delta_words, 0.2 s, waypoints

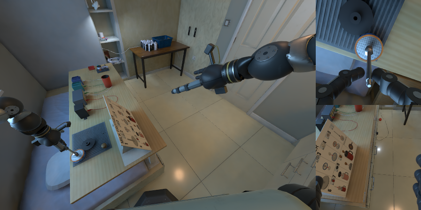R 123 241 360, -51 63 59, 76 0 65, 126, tips 0 -75 145, 23 74 147, 0 74 147, -23 74 147. L -512 571 245, 0 100 1, 74 0 -68, 10, tips 0 15 145, 23 -102 130, 0 -13 146, -23 -102 129. Base. Camera 740, 0 71 70, 100 0 0

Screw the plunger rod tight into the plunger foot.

R right 0 L right 0 tipaway 0 close 8t500496500i500500500m500505500r500500500 B500500500
